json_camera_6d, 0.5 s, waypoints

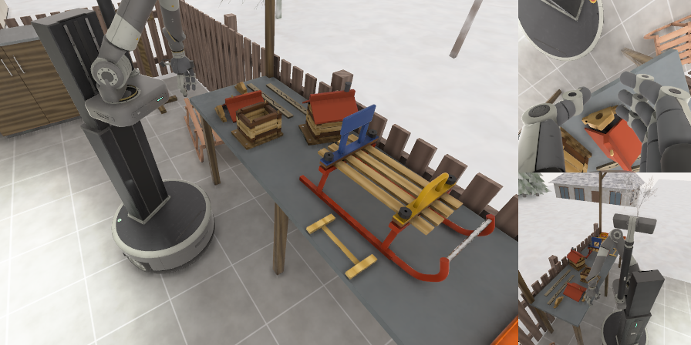R -386 -442 1481, 2 72 70, 6 -70 71, 42, tips 0 -34 176, 30 31 178, 0 32 178, -30 32 178. Base. Camera 867, -2 -72 -69
{"arm": {"position": [-0.386, -0.442, 1.481], "rotation": [-0.998, -0.030, 0.057, 0.062, -0.697, 0.714], "gripper": 0.042, "thumb": [0.000, -0.034, 0.176], "index": [0.030, 0.031, 0.178], "middle": [0.000, 0.032, 0.178], "ring": [-0.030, 0.032, 0.178]}, "base": [0.000, 0.000, 0.000]}

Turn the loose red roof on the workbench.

{"arm": {"position": [-0.190, -0.473, 1.497], "rotation": [-0.963, 0.201, -0.178, -0.267, -0.668, 0.694], "gripper": 0.043, "thumb": [0.000, -0.034, 0.176], "index": [0.030, 0.031, 0.178], "middle": [0.000, 0.032, 0.178], "ring": [-0.030, 0.032, 0.178]}, "base": [0.000, 0.000, 0.000]}
